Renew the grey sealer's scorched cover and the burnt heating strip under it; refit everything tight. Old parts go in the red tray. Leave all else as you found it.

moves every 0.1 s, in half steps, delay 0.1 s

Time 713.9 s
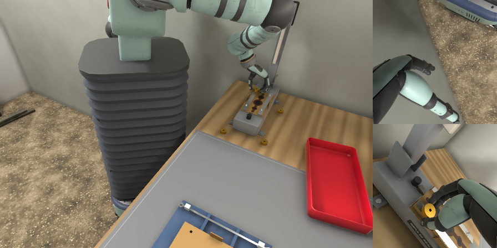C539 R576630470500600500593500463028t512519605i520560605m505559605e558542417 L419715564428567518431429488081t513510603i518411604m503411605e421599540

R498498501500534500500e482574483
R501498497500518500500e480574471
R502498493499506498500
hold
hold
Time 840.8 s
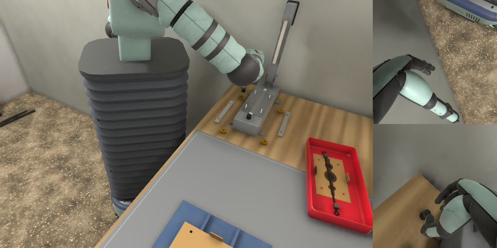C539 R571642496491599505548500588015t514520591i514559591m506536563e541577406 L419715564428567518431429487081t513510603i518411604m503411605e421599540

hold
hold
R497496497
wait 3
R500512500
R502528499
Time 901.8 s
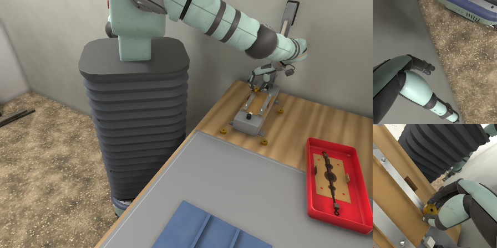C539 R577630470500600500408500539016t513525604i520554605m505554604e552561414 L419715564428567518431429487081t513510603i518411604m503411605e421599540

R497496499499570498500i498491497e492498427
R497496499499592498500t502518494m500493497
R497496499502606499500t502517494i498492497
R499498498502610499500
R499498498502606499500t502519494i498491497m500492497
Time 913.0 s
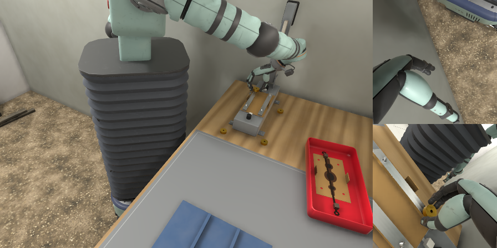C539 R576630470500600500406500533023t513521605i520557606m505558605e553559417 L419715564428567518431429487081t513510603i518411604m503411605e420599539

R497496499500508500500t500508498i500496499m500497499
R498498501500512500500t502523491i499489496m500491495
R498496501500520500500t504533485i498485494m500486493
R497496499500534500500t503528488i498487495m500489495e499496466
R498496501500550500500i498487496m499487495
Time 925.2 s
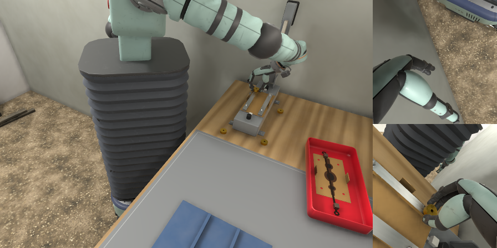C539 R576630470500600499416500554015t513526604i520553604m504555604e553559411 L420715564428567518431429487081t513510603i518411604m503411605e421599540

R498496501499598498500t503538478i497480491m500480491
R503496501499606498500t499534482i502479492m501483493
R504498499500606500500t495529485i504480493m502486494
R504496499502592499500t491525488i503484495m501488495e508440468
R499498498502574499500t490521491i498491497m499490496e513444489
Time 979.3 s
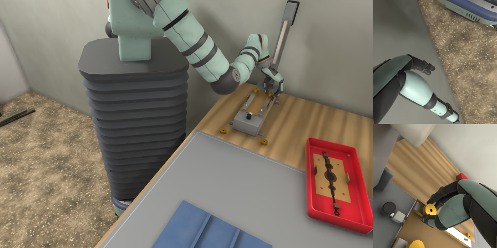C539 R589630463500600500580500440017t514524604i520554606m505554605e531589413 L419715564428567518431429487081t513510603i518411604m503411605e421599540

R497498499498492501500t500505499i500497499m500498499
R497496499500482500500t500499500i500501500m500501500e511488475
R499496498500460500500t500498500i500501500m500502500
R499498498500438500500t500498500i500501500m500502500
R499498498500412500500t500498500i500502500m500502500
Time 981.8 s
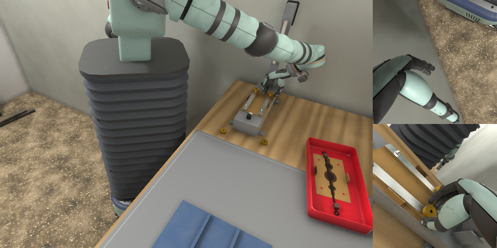C539 R589630463500600500414500551027t513519604i520560606m505559605e552561421 L419715564428567518431429487081t513510603i518411604m503411605e420599539

R498496501499508498500
R499496498499510498500t499505500m500495500
R499496498500516500500t501512497i499494498m500496498
R497496499500526500500t503527489i497486494m500490494
R497498499500544500500t504532485i497483493m500487493e496498442
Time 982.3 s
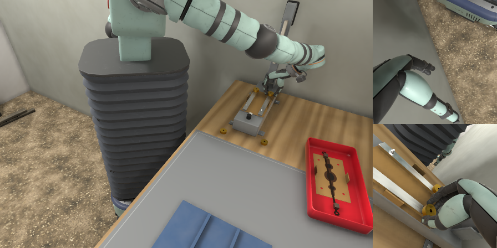C539 R589630463500600500419500559019t513523605i521554606m505555605e552561417 L419715564428567518431429487081t513510603i518411604m503411605e420599539

R497496499500562500500t503526489i498487495m500490496
R497496499500586500500t502518494i498490497m500494498
R497496499502604499500
R497496499501612497500t503517494e477478406
R499498498499612498500t503516494
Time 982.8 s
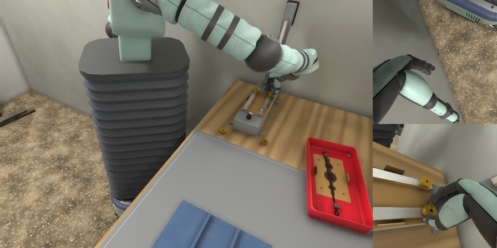C539 R589630463500600499474501597017t512525604i520554605m506554604e548561395 L419715564428567518431429487081t513510603i518411604m503411605e421599539

R499498498502600499500t503515495i498491497m499494498
R496498501504584501500e486498471
R496498501503580501500t503517494i498489496m500493497e465558476
R498498501499592498500t504520493i499488496m500491497
R500496500499604496500t505522492i499487496m500490496
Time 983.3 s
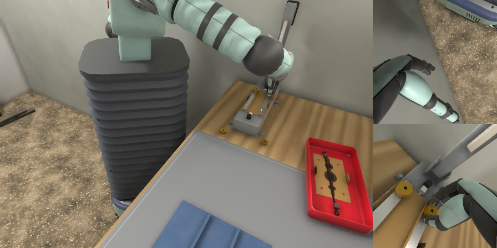C539 R589630463498600500559501581017t511525604i520554605m505555604e544559384 L420715564428567518431429487081t513510603i518411604m503411605e421599540

R500496500499610496500t505524490i498486495m500489495
R500496500499614498500t505524490
R500496500497616499500t505522491i497487495m500490496
R500496500497612499500
R500496500497594499500t504520492i497488496m499492497
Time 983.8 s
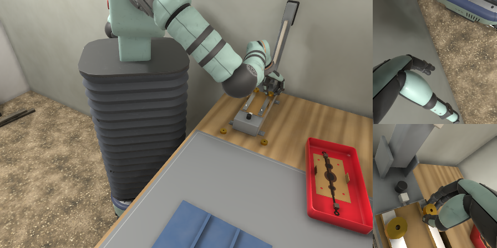C539 R589630463499600501600501490016t513525604i521554605m505554604e536580396 L419715564428567518431429487081t513510603i518411604m503411605e420599539

R497496499496574499500t503519493i498489496
R497498499496542499500t503518494i498490497m500494498
hold
Rt502514495i498491497m501495498
Rt502511497i499493498m500497499
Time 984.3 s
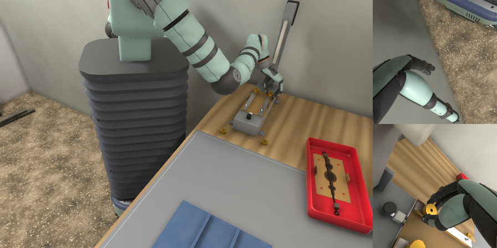C539 R589630463500600500580500440017t513525604i520554605m505554604e531589413 L419715564428567518431429488081t513510603i518411604m503411605e420599539

Rt501508498i499494498
R499496498500492500500t500503500i500498500m500499500
R499496498500482500500t499500500i500501500m500501500e511486475
R499496498500460500500t500499500i500501500
R499498498500438500500i500502500m500502500
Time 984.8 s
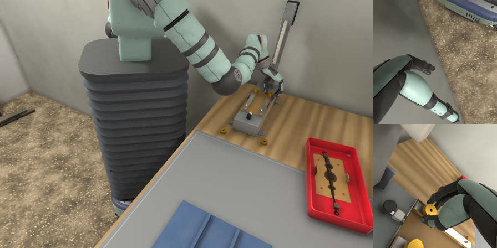C539 R589630463500600500584500445019t514523604i521555606m505555605e532588410 L419715564428567518431429487081t513510603i518411604m503411605e420599539

R499498498501412502500t500498500i500502500m500502500
R499498498501392502500t500498500i500503500m500503500e525432405
R499498498501384502500t500497500m500502500
R497496499501384502500m500501500
R497496499503390501500t499499500
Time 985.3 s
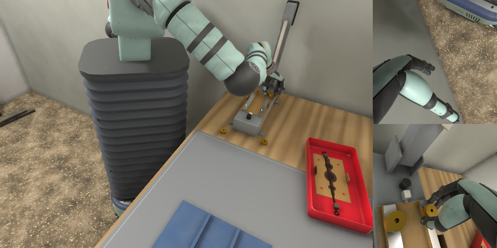C539 R589630463500600499596500526025t514520604i521559606m505558605e538573389 L419715564428567518431429487081t513510603i518411604m503411605e421599540

R498496501503398503500i499501500m500501500e540412482
R501494497503408501500
R505494496502418499500
R506494498500422500500
R503494501501412502500
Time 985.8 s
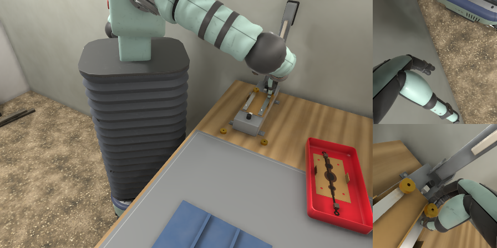C539 R589630462500600499537501593027t513519604i520560605m505560605e547554385 L419715564428567518431429487081t513510603i518411604m503411605e420599539

R499494503503396501500
R497496503503386501500
R497496503501384502500
R499496503500394500500
R499496503500414500500
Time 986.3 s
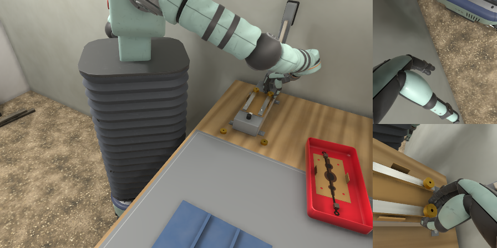C539 R589630462500600500445500583027t513519604i520560606m505560605e551561404 L419715564428567518431429487081t513510603i518411604m503411605e420599539

R496496499498444501500
R497494499497476499500
hold
hold
hold
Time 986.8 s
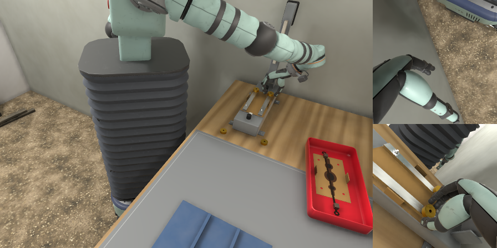C539 R589630463500600501414500552027t513519604i520560606m505560605e552560421 L419715564428567518431429488081t513510603i518411604m503411605e420599539

R497498499
Rt500503500i500496500m501498501
R497498499500502500500t500505500i500494500m501496501
R497498499500504500500m500496500
R500496500500506500500t500501500i500499500m500499500
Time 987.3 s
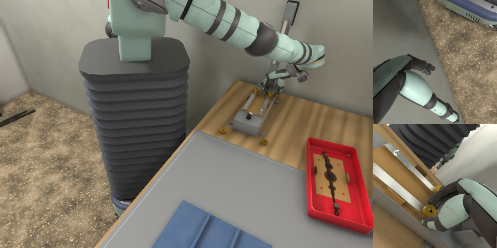C539 R589630463500600500415500552023t513521604i520557606m506558606e552561420 L419715564428567518431429487081t513510603i518411604m503411605e420599539

R500496500500510500500t501515496i499493498m499494497
R497496499500518500500t503531486i498485494m499486493
R497496499500528500500t505539478i497479491m499482490
R498496501500546500500t506536480i497481492m500484492
R498496501500566500500t506535481i497480492m500483493e490498419
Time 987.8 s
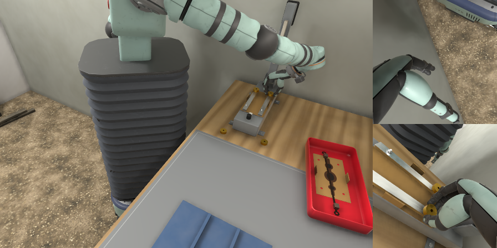C539 R589630462500600500423500564016t512525604i519554605m504554604e552561415 L420715564428567518431429487081t513510603i518411604m503411605e420599539

R498496501499588498500t505534482m500484493
R497496499499604498500t503530486i500483494m499486495
R499498498501612497500t501526489i501485495m499489496
R499498498501610497500t500520492i501488496m500492497
R497498499502596499500t500515495i499491497m500494498
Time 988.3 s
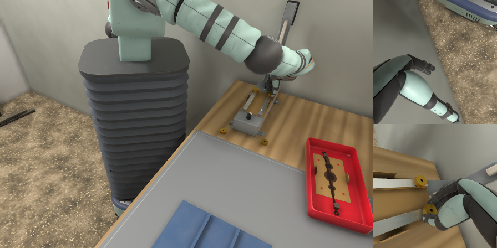C539 R589630463500600498498502600016t514525604i520554605m505553604e547559390 L419715564428567518431429487081t513510603i518411604m503411605e420599539

R496498501503580501500t500510497i499494498m501496498e490492476
R496498501503578501500t501508498m500496499e468550481
R498498501499590498500t503510497m500494498
R499498498499604496500t505517495i499492498m500491497
R501498497499612496500t506523491i498488496m500488495
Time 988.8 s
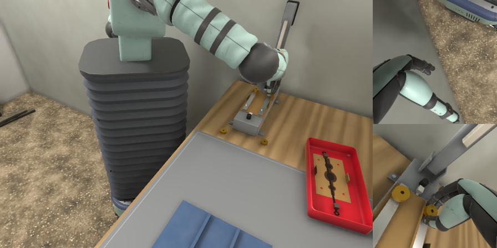C539 R589630463499600500573501569017t510524604i520554605m505556605e542563384 L420715564428567518431429487081t513510603i518411604m503411605e421599540

R500498500497616499500t506527489i497485495m499486494
R500498500497616499500m499486494
R499496498497612499500t504525490
R499496498497594499500t504524490i498486495m500489495
R497498499496572499500t503522492i499489496m500491496
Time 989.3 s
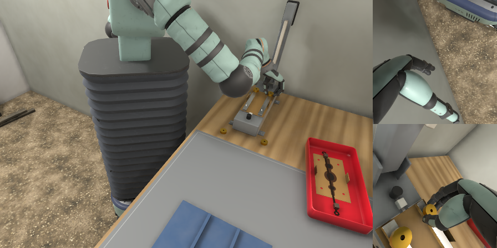C539 R589630463500600501595501470016t512525604i519554605m504554605e535583401 L419715564428567518431429487081t513510603i518411604m503411605e420599539

R497498497496542499500t503519493i499490497m500493497e490516552
Rt502516495i499492498
Rt502512497i499493498m501495499
Rt501508498i499494498m501497499
hold
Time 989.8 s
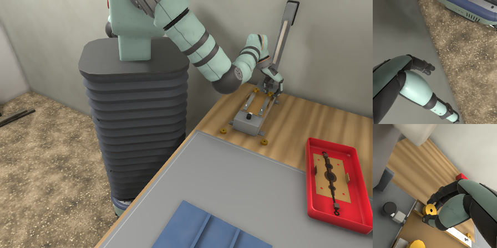C539 R589630463500600500580500440017t513524604i521554605m505554605e532588412 L419715564428567518431429487081t513510603i518411604m503411605e421599540

Rt501507498i499495499m500497499
R497498499500496500500t500504499i499498499m500499499
R497498499500488500500t500501500i500499500m500499500
R499496498500472500500t500499500i500501500m500501500
R499496498501450502500t500498500i500501500m500501500
R499498498501426502500t500498500i500502500m500502500
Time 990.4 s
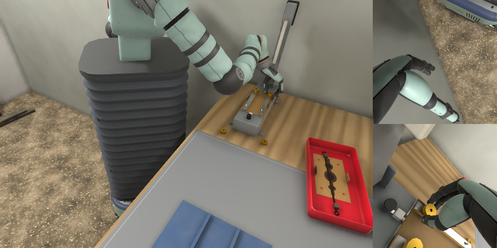C539 R589630463500600500586499449020t513523605i521555606m505555605e533586409 L419715564428567518431429487081t513510603i518411604m503411605e421599540

R500498500500402500500t500497500i500502500m500503500e526440407
R499496498500388500500t500497500i500503500m500503500
R499496498501382502500
R499496498503388503500
R499496498503398503500e532420470
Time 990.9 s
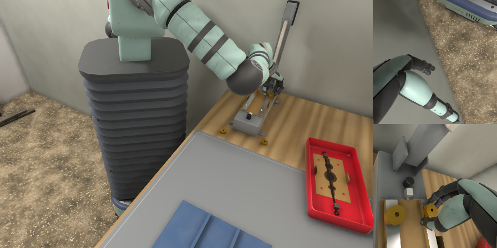C539 R589630463500600498593501537027t513519604i521559606m505559605e539571387 L419715564428567518431429487081t513510603i518411604m503411605e420599539

R498494501503404501500i499500500e543410496
R502494499503414501500
R508494497500422500500e521474520
R506494500500420500500e499534523
R501496502503406501500
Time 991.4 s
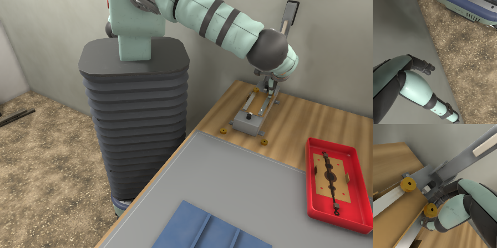C539 R589630462500600498532502595028t513519604i520560606m505560605e547554386 L419715564428567518431429487081t513510603i518411604m503411605e421599540

R496496501503390501500
R497496503503384501500
R499496503500386500500
R499494503500402500500
R499494503498424501500
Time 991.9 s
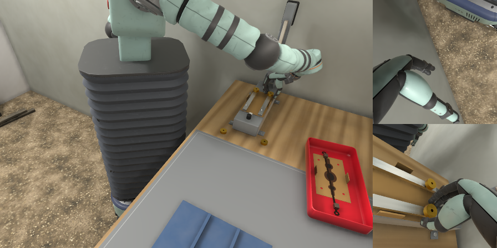C539 R589630462500600501438500579028t513519604i520560606m505560605e550562407 L419715564428567518431429487081t513510603i518411604m503411605e420599539

R498496501497458499500
R497496499497486499500
hold
R499496498497500499500
hold
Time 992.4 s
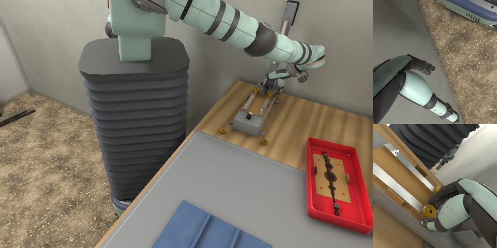C539 R589630463499600501414499552028t513519604i520560606m505560605e552561421 L419715564428567518431429487081t513510603i518411604m503411605e420599539

hold
R497498499500502500500t500503500i500496500m500497500
R497498499500504500500t500505500i500494500m500495500
R499496498500506500500t500505500m500495500
R499496498500510500500t500502500i500499500m500498500
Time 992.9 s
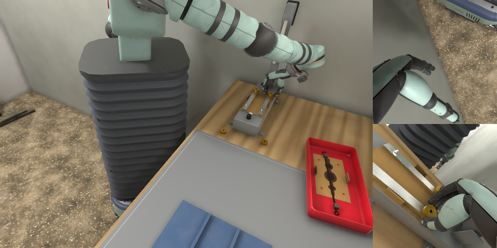C539 R589630463500600500415500553023t513521604i520557606m505557605e552561421 L419715564428567518431429487081t513510603i518411604m503411605e420599539

R497496499500518500500t501512497i499494498m500495498
R497496499500526500500t503527489i498486495m499488494
R497498499500544500500t505536481i497481492m499483491e495500441
R497496499501562497500t505534483i498483493m499485493
R497496499501586497500t504533484i498481492m500485493
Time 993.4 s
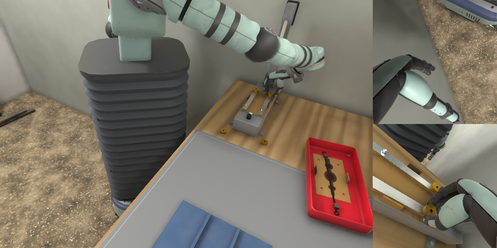C539 R589630463500600499430500571016t513525604i519554605m505554604e551561411 L420715564428567518431429487081t513510603i518411604m503411605e420599539

R498496501500604500500t504531485i498482493m500485494
R497496499500612500500t503527488i497485495m500488495
R499498498499612498500t504521492i497489496m499490496e487462430
R499498498501600497500t504515496i498492498m499493498
R496498501504586499500t503510497i498493498m499495498e484502470
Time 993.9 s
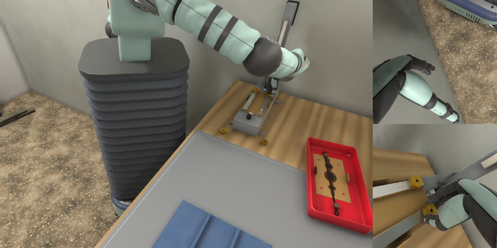C539 R589630463500600498516502599016t512525604i521553605m506555605e546558388 L419715564428567518431429487081t513510603i518411604m503411605e421599540

R496498501503584501500t503507498i498495499m499497499e461562479
R497498499500598500500t504505499i499496499
R499498498499610498500t504508498i499495499m500495499
R500498500499614496500t504514496i498491497m500492497
R500498500497616497500t504522492i498487495m500488495
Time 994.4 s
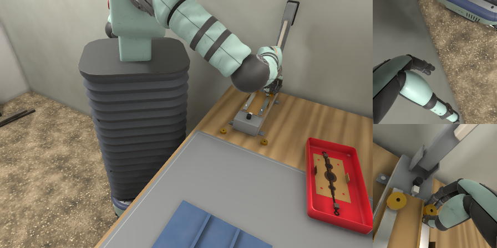C539 R589630463498600500587501549018t513524604i520554606m505555605e539570385 L420715564428567518431429487081t513510603i518411604m503411605e420599539

R499498498497616497500t504522492
R499496498497610499500t504523491i498487495
R497496499497592499500
R497498499496568499500t503522491i497489496m499491496
R497498499496536499500t503520493m499491497
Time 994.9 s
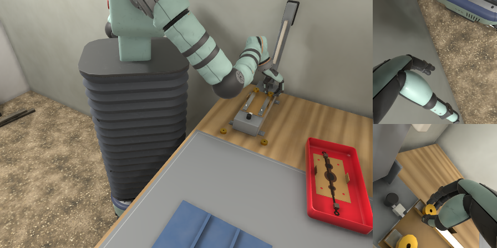C539 R589630463500600502588501453016t514524604i521553605m506554604e531588408 L419715564428567518431429487081t513510603i518411604m503411605e420599539

Rt503519493m499492497
Rt502518494i498489497
hold
R497496499500498500500t501512497i499493498m500495498
R499496498500492500500t500503499i500498499m500499499
